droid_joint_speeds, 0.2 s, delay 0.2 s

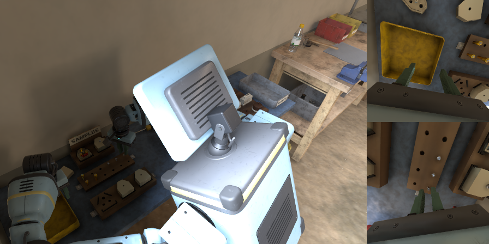R joints 117 6 -93 70 91 -87 -45, 563 7 51, 0 0 -100, 95 33 0, 17. L joints 128 56 -100 94 -84 89 -153, 537 348 98, -1 0 -100, -18 -98 0, 62. Torso joints 390. Base. Camera -72 498 973, 40 -61 -68, -79 -61 7

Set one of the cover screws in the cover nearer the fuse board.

[-0.07, 0.00, -0.02, -0.02, -0.05, 0.05, -0.01, 0.85, 0.00, 0.00, 0.00, 0.00, 0.00, 0.00, 0.00, 0.43, 0.000, 0.000, 0.000, 0.00]
